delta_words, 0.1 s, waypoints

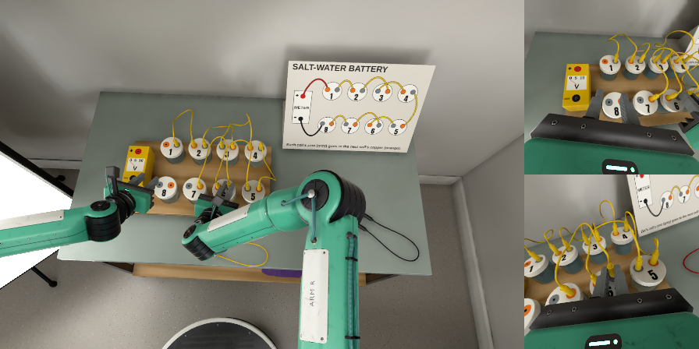R -92 947 347, 24 46 85, 96 0 -27, 11. L -306 892 348, 20 65 73, 96 0 -27, 31. Base. Camera 1062, 1 93 38, 100 -1 0

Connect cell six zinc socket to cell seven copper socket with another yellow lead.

R down 10 tipaway 0 close 11 L right 0 B500500500
